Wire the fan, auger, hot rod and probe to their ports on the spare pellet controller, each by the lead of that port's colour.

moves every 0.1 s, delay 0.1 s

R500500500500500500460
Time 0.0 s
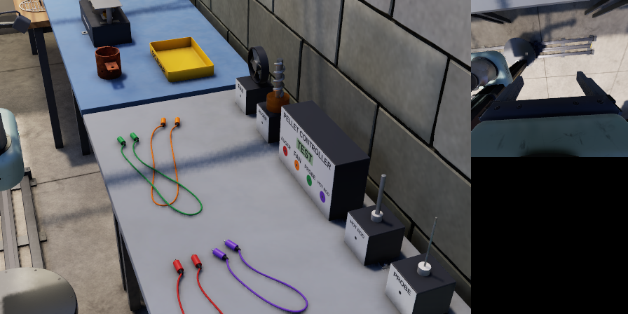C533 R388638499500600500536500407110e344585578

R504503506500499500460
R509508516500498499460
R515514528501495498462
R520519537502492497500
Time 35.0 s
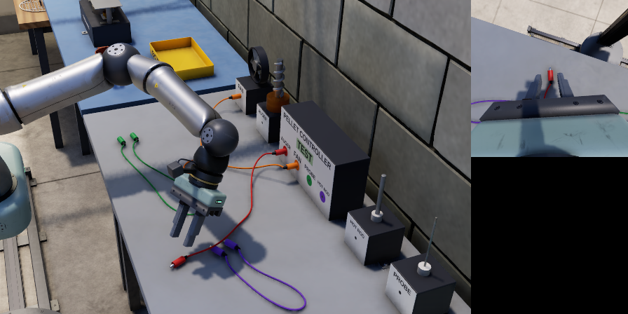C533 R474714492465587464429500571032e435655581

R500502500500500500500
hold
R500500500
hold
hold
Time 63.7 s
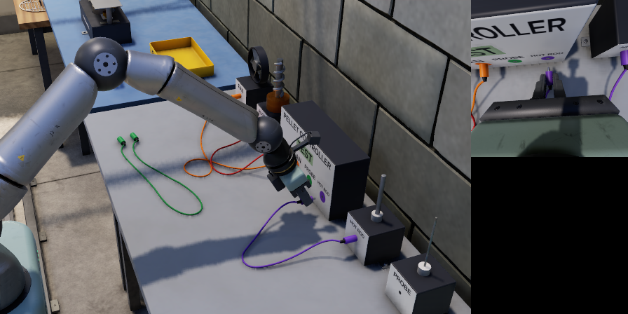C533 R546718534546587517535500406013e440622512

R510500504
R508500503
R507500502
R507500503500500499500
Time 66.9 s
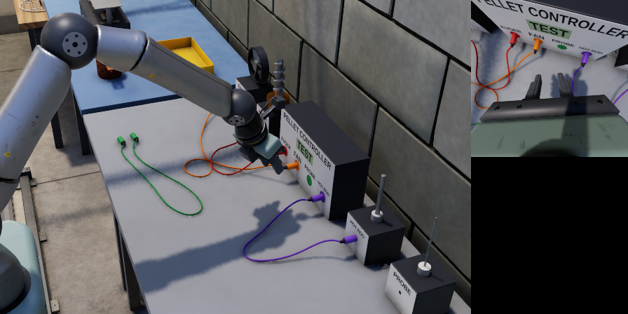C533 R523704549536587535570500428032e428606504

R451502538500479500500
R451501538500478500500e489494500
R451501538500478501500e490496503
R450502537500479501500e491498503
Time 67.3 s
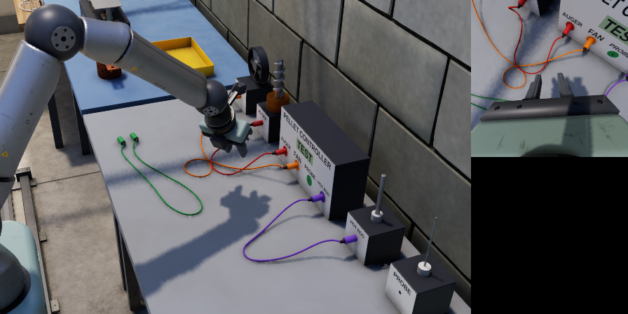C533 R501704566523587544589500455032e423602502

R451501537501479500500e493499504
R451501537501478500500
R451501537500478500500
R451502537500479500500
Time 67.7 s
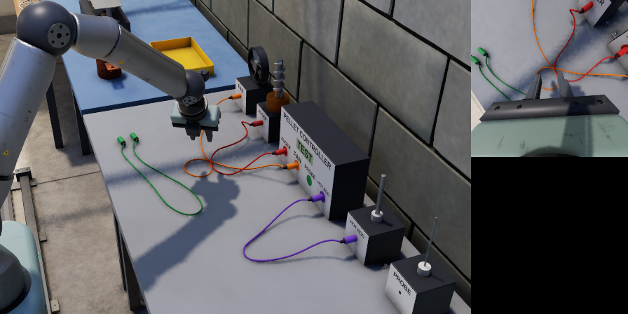C533 R479705582507587550599500486032e419602504

R451501537500479501500
R451501536500479501500
R451503535500479500500
R453504534501479500500e494511519
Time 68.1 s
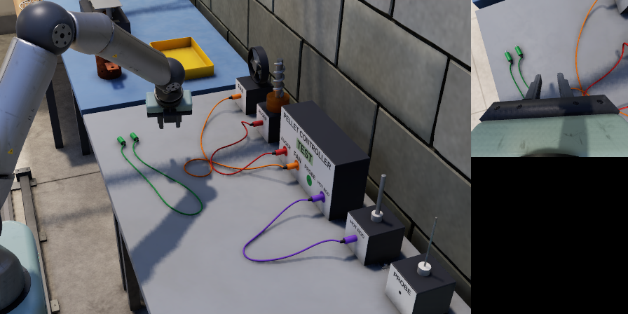C533 R457706599490587549598500519032e418604510

R457507531501481500500e495513520
R464511526500485500500
R473514520500489500500
R483515512500493500500
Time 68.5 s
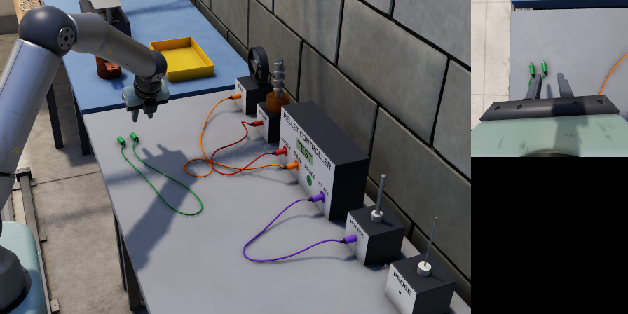C533 R438709612477587544589500546032e415610518

R492513506500496500500
R497509502
R499506500
hold
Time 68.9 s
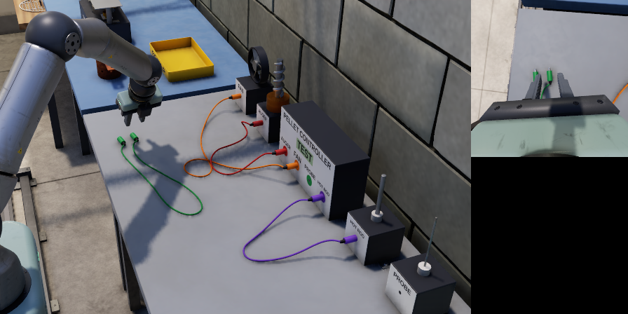C533 R433714616474587542585500553032e416613522

hold
hold
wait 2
R499507501
R499515502
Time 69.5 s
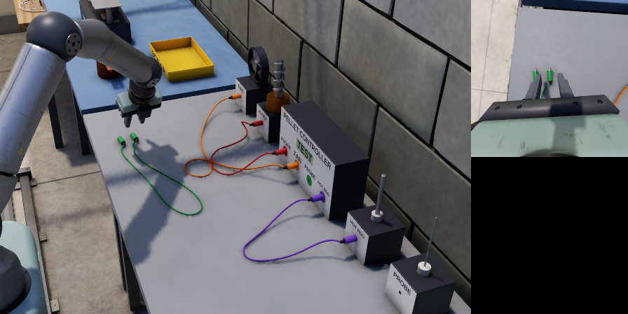C533 R433715616474587542585500553032e417614522

R499520503500500501500
R499520503
R498517502
R498514501
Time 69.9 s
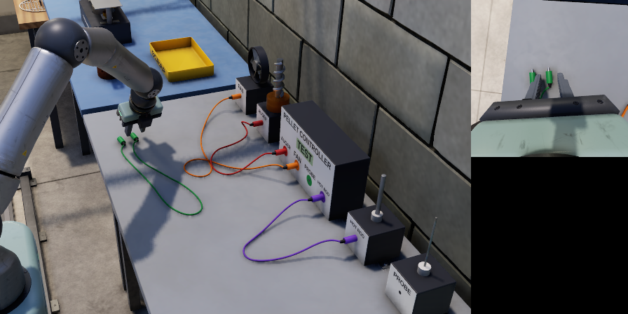C533 R432724617473587542585501553032e419618525

R499510501
R500507501
hold
hold
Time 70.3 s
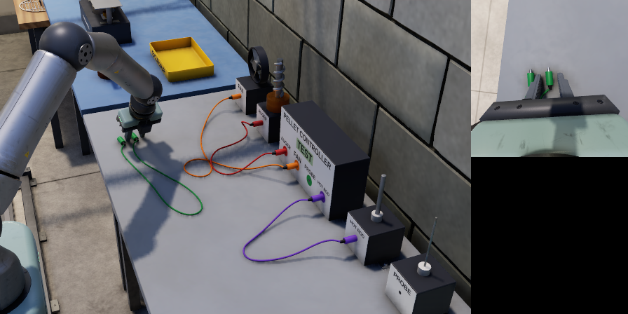C533 R431728617473587542585501553032e420620527

hold
R499500500500500500468
hold
hold
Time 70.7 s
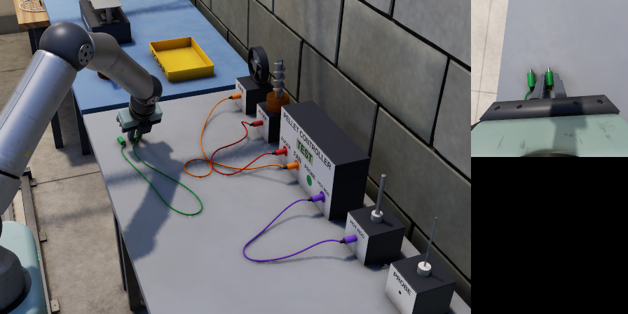C533 R431728617473586542585501553014e420620527

hold
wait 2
R501487500501502500500
R504473498501506500500
R511463492500512500500e483475485
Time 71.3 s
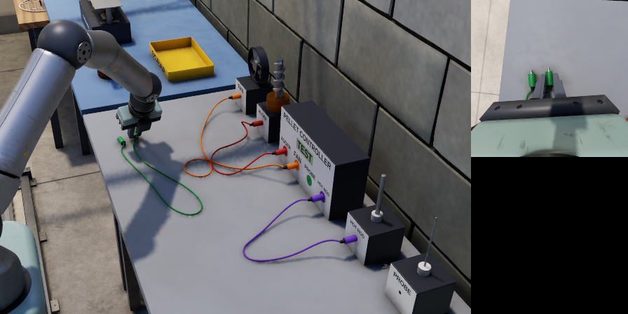C533 R432724617474586544586500551013e420619526

R521461485499518500500
R533468476499521500500
R542480468500523500500
R546491464500523500500
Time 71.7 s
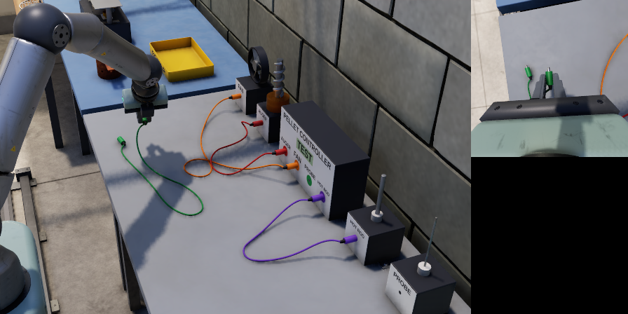C533 R443709609487586549597500524013e413608517

R548498463500523500500
R548502463500524500500
R549503462500524500500
R548503462500524500500e501496494
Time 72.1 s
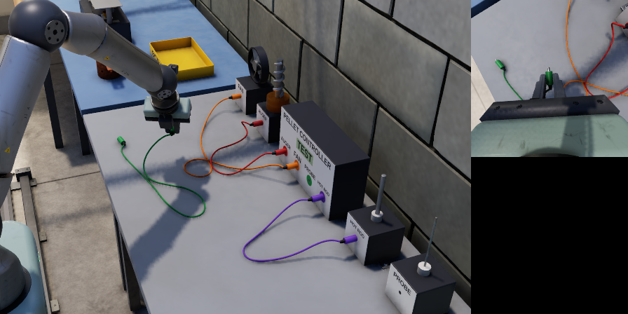C533 R464708592505586551599501488013e415602509

R548503461499524500500
R547502461499523499500
R548502461500523499500
R548503461500524500500
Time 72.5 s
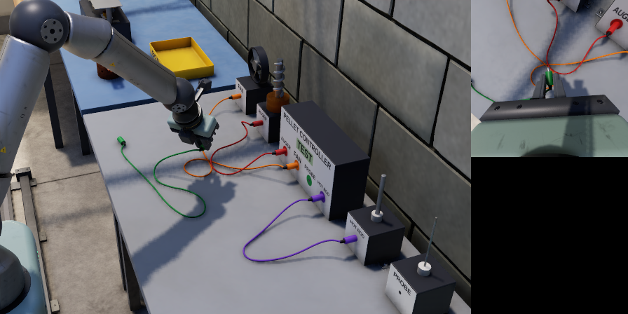C533 R486709575523586545588500453013e416601506

R547503461500524500500
R548503462500523500500
R549505462499523500500
R548507467499523499500e509519520
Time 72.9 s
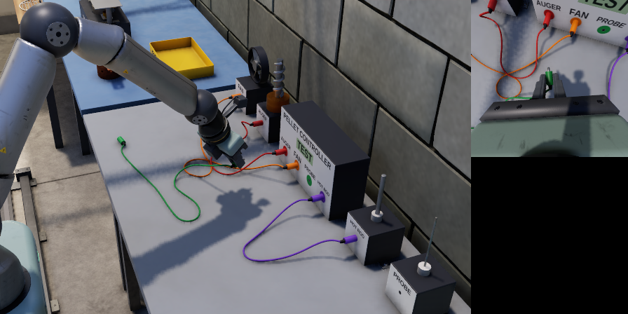C533 R508710558537586534566501425013e420604507

R545509474500521499500e511523523
R540512483500517500500
R534513491500513500500
R524511498500508499500
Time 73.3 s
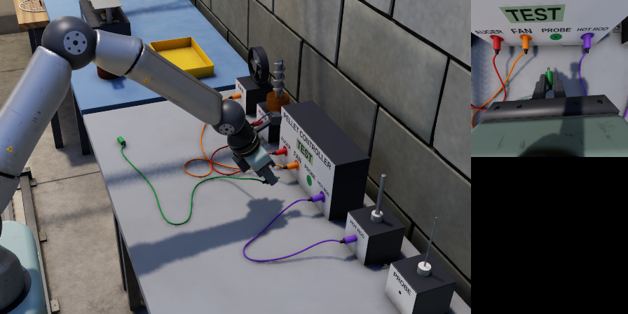C533 R527715548545587521541501409013e425613516

R516509501500504499500
R509506502
R504503501
R501501501500500500500
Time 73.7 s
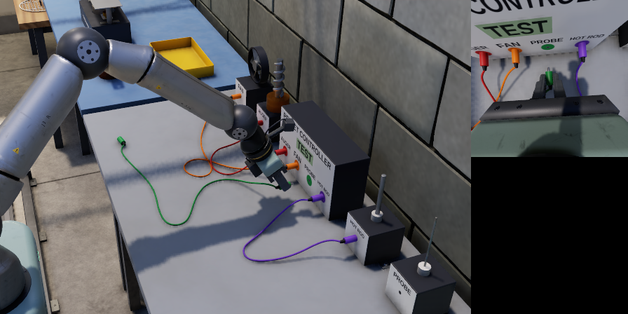C533 R533718548547586519536500407013e430621521

R500500501
hold
hold
hold
R508499502
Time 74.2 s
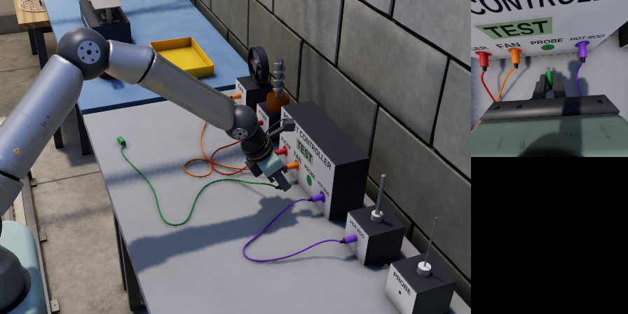C533 R533719548547586518536500407013e430621521

R515498504
R518500505
R517500505
R514500504500500500500
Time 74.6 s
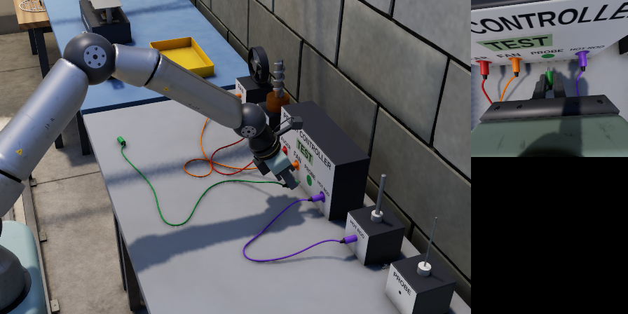C533 R538718550547586518536500407013e433625522

R509500504
R507499503
R507500502
R508500503
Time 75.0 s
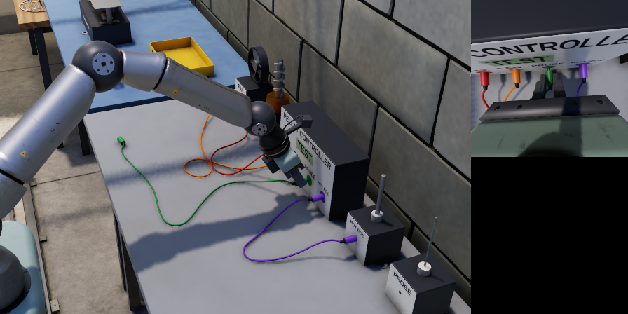C533 R543718552547586518536500407013e436629523

R509499503
R510499503501500497500
R511499504
hold
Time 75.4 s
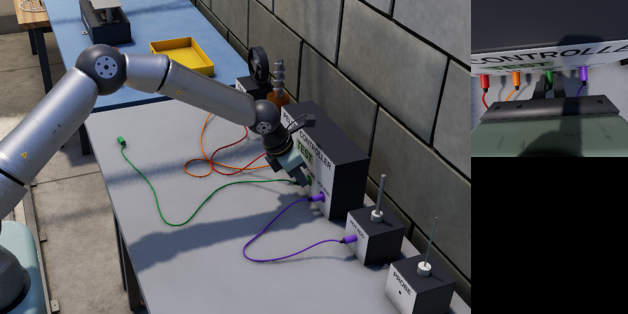C533 R544718552546587518536500407013e437630523

hold
R507499502
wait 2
R503500501500500498500
R500500500500500499500
R499500499500500500500
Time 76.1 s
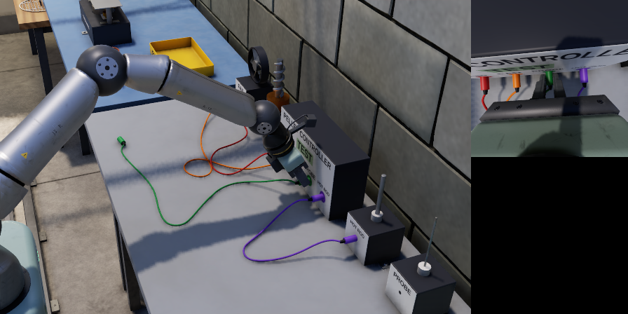C533 R545718552547587518536500407013e437630523

hold
hold
R499500499500500500518
hold
hold
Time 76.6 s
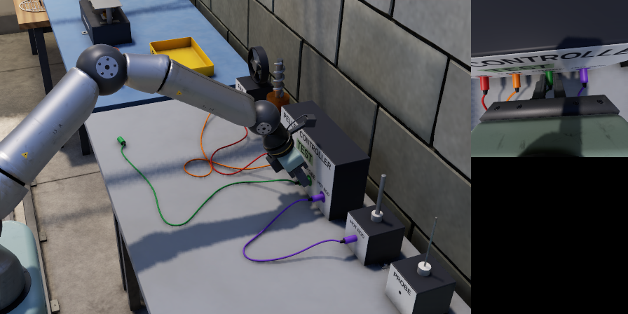C533 R545718552547586518536500407018e437630523

hold
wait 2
R493489499500498500500
R483478499500494500500
R470471503500488500500e480467487
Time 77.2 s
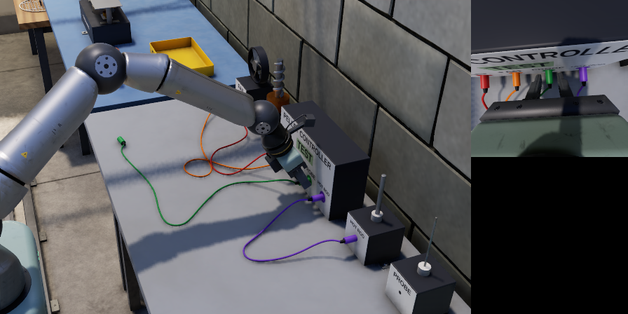C533 R544717552546587519537500407031e436628522

R460473510500483501500
R450479519500479500500
R446488525500477500500
R444495529499476501500
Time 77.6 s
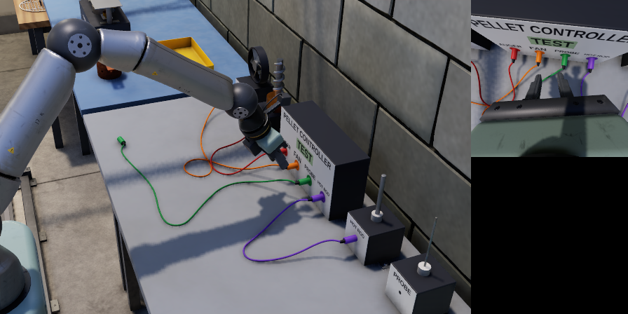C533 R527705556541586530558500419031e426612514

R445499531500476501500
R445501532500477500500
R445502531500477500500e487490494
R444502532500476501500
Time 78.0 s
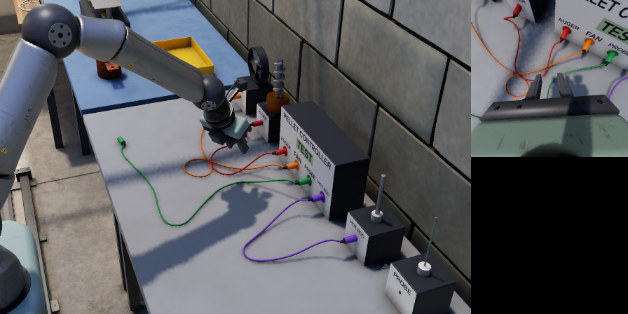C533 R502704569528587542584500445031e420604507

R444502532500476501500
R444502531500477500500
R444501530500477500500
R444501530500476501500
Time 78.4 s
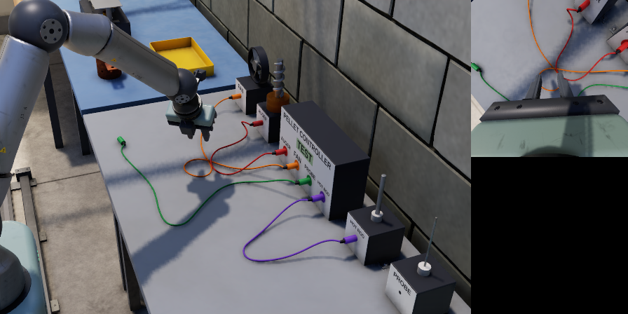C533 R477705583511587549598499478031e415601506

R445502530500476501500
R445502530500477500500e492503511
R445502529500477500500e491505513
R446504528500477501500e494507514
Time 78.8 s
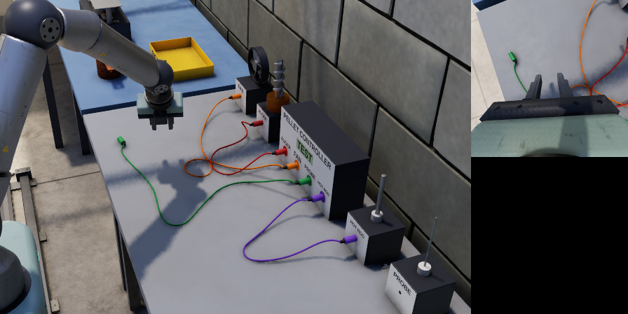C533 R452706596493587549599500515031e412601509

R451507525500479501500
R459511521500483500500
R469514516501488500500
R481515510501492500500
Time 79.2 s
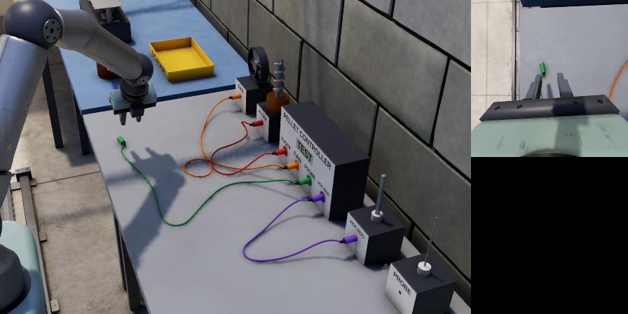C533 R430709607478587544589500545031e410605516

R491514505500496500500
R497510502
R499505501
hold
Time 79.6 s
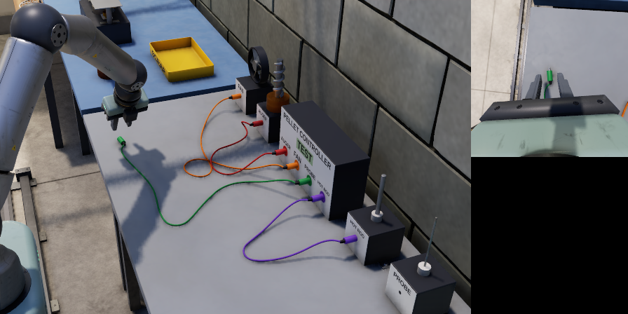C533 R424715610474587543586500552031e411609519

hold
hold
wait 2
R499512501500499500500
R498523502
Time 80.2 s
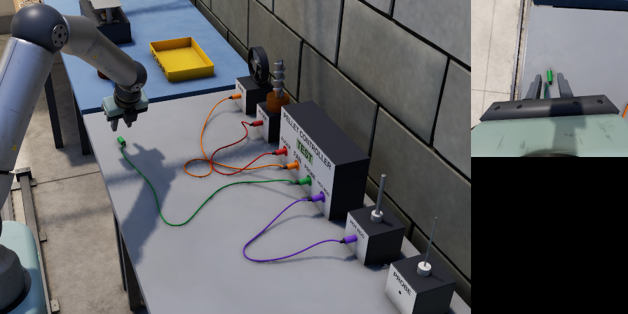C533 R424715611474587543586500552031e411609520

R498525503
R497521502
R499515502
R500510501
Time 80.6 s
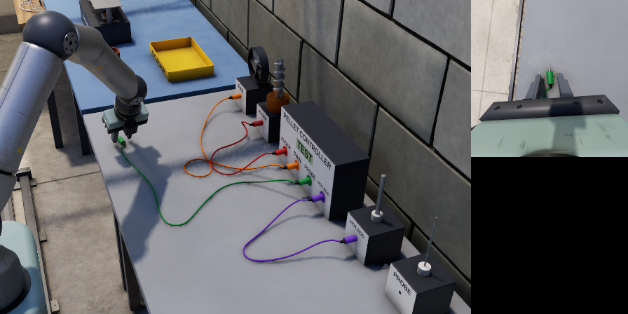C533 R423726611474587542585500552031e415614524

R500504501
hold
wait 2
R500500500500500500468
hold
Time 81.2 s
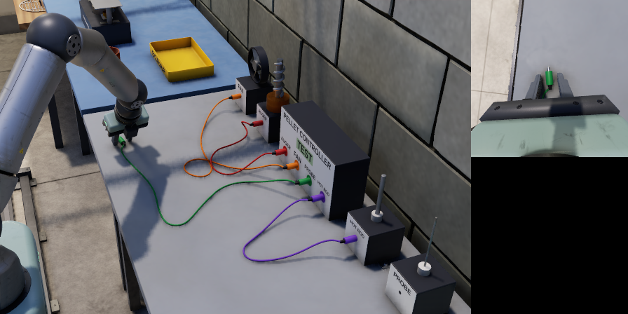C533 R423728612474587543585500552031e416615525

hold
hold
hold
hold
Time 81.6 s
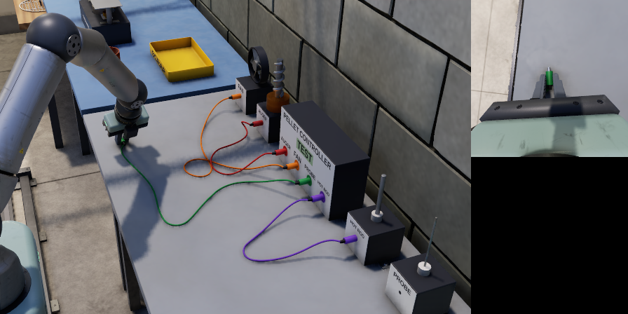C533 R423728612474587543585500552013e416615525

R500487499500501500500
R502472497500503500500e487484490
R510462489500507500500e484476481
R518460479500510500500
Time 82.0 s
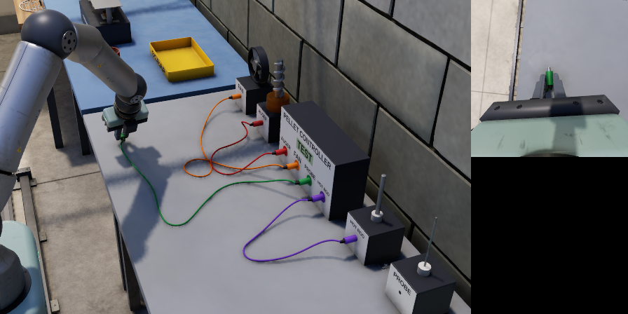C533 R424722611475587543586500550013e413612522

R529467467500513500500
R537480458500514500500
R540491454500514501500
R541498453499515501500
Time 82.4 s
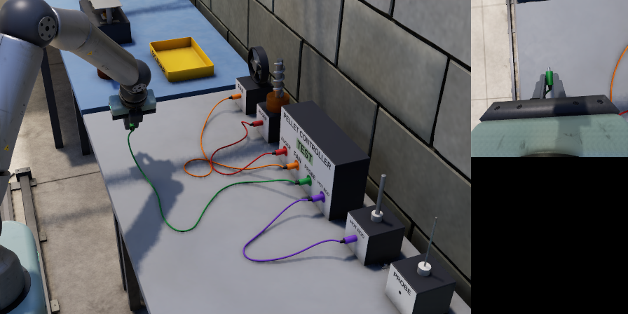C533 R436708598484586548594500533013e410600509

R541501452499515500500e503490479
R541502452499514499500e503492480
R541502452500514500500e505494480
R541502452500515500500
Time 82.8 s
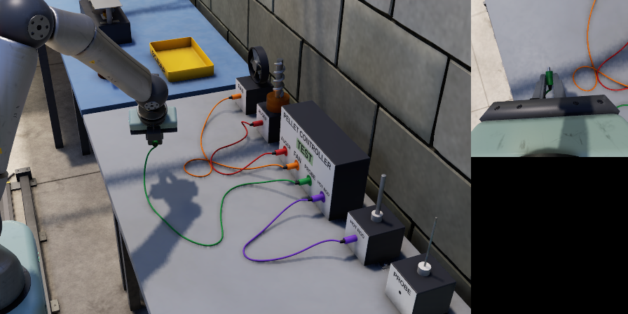C533 R454707577494587550599500511013e412596498

R541501452500515500500
R541502451499514500500
R542502451499514500500
R541501451500515500500
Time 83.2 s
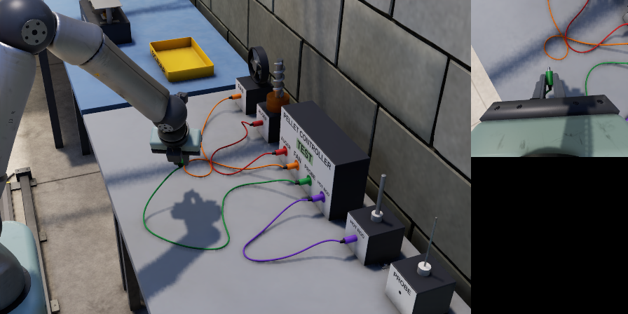C533 R473708555505587550599500489013e416594490

R541501451500515500500
R541502451500515500500
R541502452499514500500e512504494
R541501451499514500500e513505496
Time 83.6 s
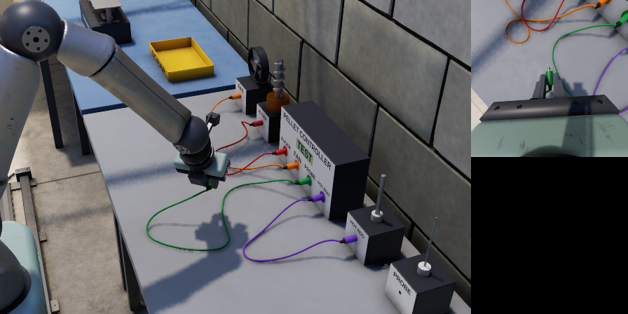C533 R491709533516587547594501466013e421594484

R541501451500515499500
R541502451500515499500
R541502451500515500500
R541501452500515500500
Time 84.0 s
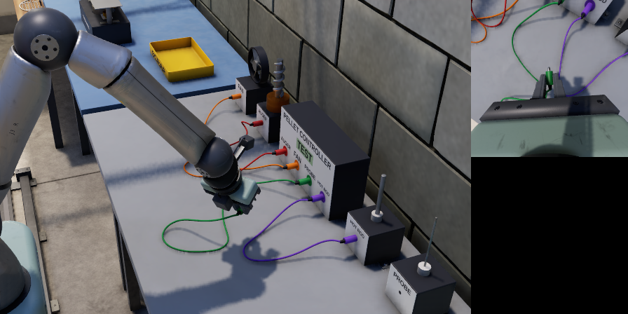C533 R510709511527587542584500446013e428597481

R541501450499515500500
R540502450499514500500e522514496
R541502450500514500500e523516495
R541501451500515499500e524517493
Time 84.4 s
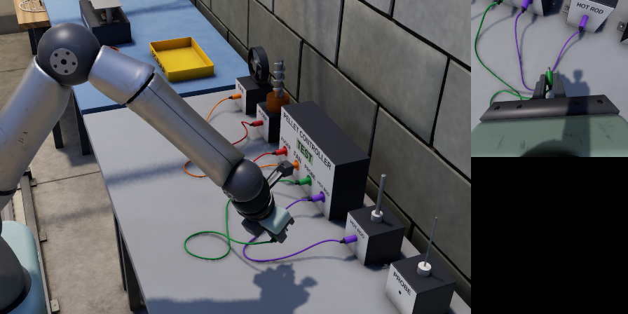C533 R528710490535587535570500429013e437603478

R541502451500515499500e525519493
R541503452500515500500
R542506457500514500500
R542508464500513499500
